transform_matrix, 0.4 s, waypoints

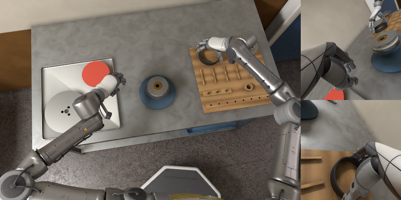R 799 -62 29, 1 2 -100, 45 89 2, 104, tips 8 -15 131, 25 112 135, 6 112 135, -11 113 131. L 571 359 114, 31 -16 -94, -84 43 -34, 22, tips 15 -32 134, 25 -70 136, 6 -69 136, -11 -70 131. Base. Camera 198 177 1138, 29 4 -95, 7 -100 -2
right matrix: -0.890 0.455 0.007 0.799 0.455 0.890 0.016 -0.062 0.001 0.017 -1.000 0.029; gripper: 0.104; thumb: 0.008 -0.015 0.131; index: 0.025 0.112 0.135; middle: 0.006 0.112 0.135; ring: -0.011 0.113 0.131
left matrix: -0.458 -0.835 0.305 0.571 -0.889 0.430 -0.157 0.359 0.000 -0.343 -0.939 0.114; gripper: 0.022; thumb: 0.015 -0.032 0.134; index: 0.025 -0.070 0.136; middle: 0.006 -0.069 0.136; ring: -0.011 -0.070 0.131
base: 0.000 0.000 0.000

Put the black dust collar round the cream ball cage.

right matrix: -0.890 0.455 0.007 0.799 0.455 0.890 0.016 -0.062 0.001 0.018 -1.000 0.029; gripper: 0.093; thumb: 0.009 -0.009 0.133; index: 0.025 0.109 0.135; middle: 0.007 0.110 0.135; ring: -0.011 0.106 0.131
left matrix: -0.458 -0.835 0.305 0.571 -0.889 0.430 -0.156 0.359 0.000 -0.343 -0.939 0.114; thumb: 0.015 -0.031 0.134; index: 0.025 -0.069 0.136; middle: 0.006 -0.070 0.136
